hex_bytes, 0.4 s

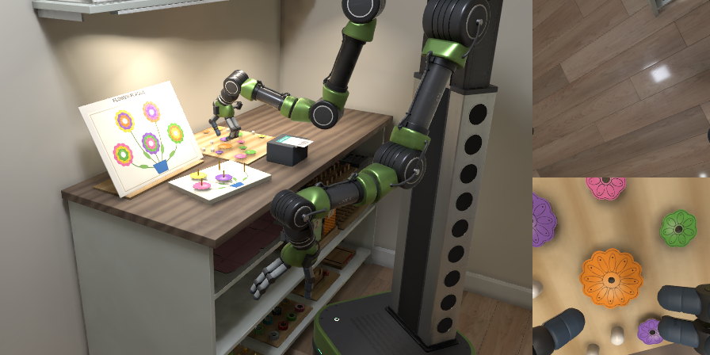R -152 687 2028, 0 100 0, 72 0 -69, 47, tips 0 -33 129, 12 32 130, -12 31 130. L 47 773 1137, -34 94 -1, 86 31 40, 126, tips 0 75 145, 12 -74 147, -12 -74 147. Base. Camera 1538, 0 39 92, 100 -1 0

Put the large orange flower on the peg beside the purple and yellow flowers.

82E7DB86C8017EC7E0A07800800800800800800800800800800800800800800800000800800800800800800800800800800800800
